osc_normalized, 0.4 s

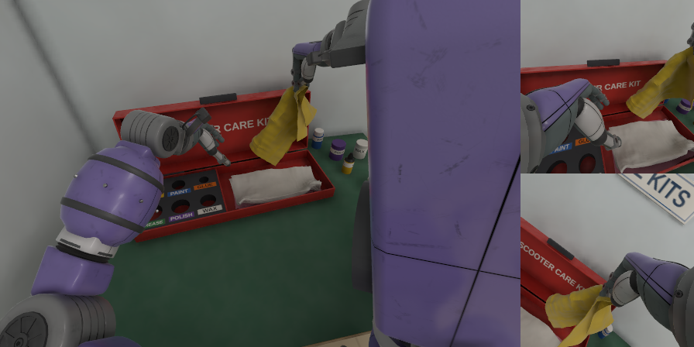R 577 -239 283, 30 -8 -95, 92 -23 31, 0, tips 11 51 118, 20 40 121, 2 59 125, -13 47 122. L 611 -37 165, -16 -56 -81, -94 33 -5, 68, tips 15 -5 124, 21 -88 125, 4 -88 125, -12 -88 122. Base. Camera 162 196 550, 58 -45 -68, -61 -79 0

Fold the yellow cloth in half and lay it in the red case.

[-0.060, 0.016, 0.121, -0.009, -0.010, 0.000, 1.00, 0.000, 0.000, 0.000, 0.000, 0.000, 0.000, 0.000, 0.000, 0.000, 0.000, 0.000, 0.000, -0.014, -0.036, -0.017, -0.130, 0.076, -0.026, -0.41, 0.000, 0.000, 0.000, 0.000, 0.000, 0.000, 0.000, 0.000, 0.000, 0.000, 0.000, 0.000, 0.000, 0.000, 0.000]
